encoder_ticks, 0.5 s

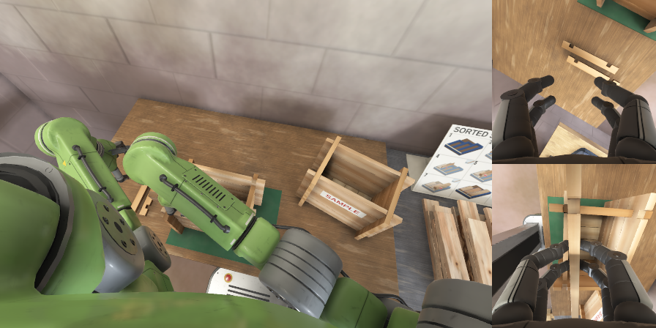R joints -67 -5 96 11 41 -126 107, 274 226 255, 5 0 -100, 100 6 5, 8, tips 19 -11 146, 18 13 146, -18 12 146, -18 -12 146. L joints 51 -44 93 59 46 -115 11, 353 487 215, 25 10 -96, -88 -38 -27, 61, tips 18 38 146, 18 -38 146, -18 -38 147, -18 38 147. Torso joints 822. Base. Head 13 60. Camera 96 17 849, 48 11 -87, 22 -97 0
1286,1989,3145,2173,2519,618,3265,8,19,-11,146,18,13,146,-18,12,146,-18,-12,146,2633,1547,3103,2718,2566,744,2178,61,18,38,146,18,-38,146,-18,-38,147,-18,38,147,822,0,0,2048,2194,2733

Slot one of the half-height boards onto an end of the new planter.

1284,1977,3136,2160,2535,647,3318,0,18,20,127,18,-32,113,-18,-31,114,-18,31,115,2693,1600,2967,2729,2482,723,2559,61,18,38,146,18,-39,146,-18,-39,147,-18,39,147,826,0,0,2048,2194,2733
